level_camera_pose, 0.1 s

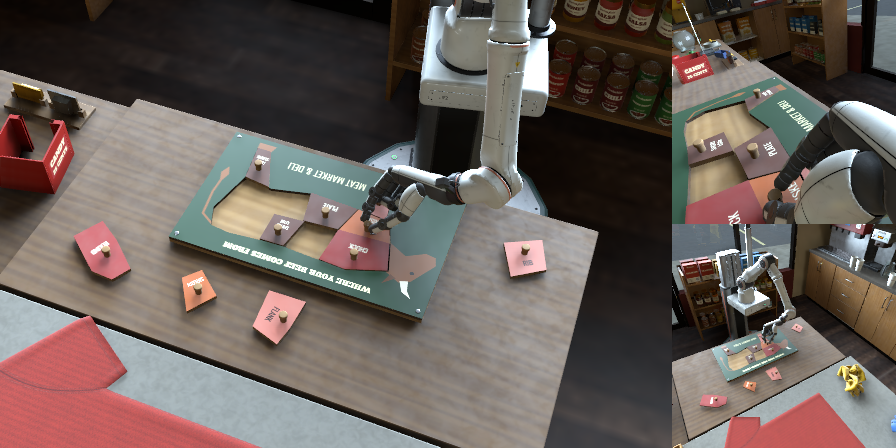R 88 1440 1174, -64 70 -30, -43 0 90, 4, tips 22 50 176, 22 86 178, 9 64 89, -14 61 79, -31 59 72. Base. Camera 1487, 1 78 63, 100 -1 0
R522860543436570470457500590004t500500500i500500500m500500500r500500500l500500500 B500500500

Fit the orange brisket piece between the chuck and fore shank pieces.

R524855544436571469456500590011t500493500i499506500m500499502r500499502l500499502
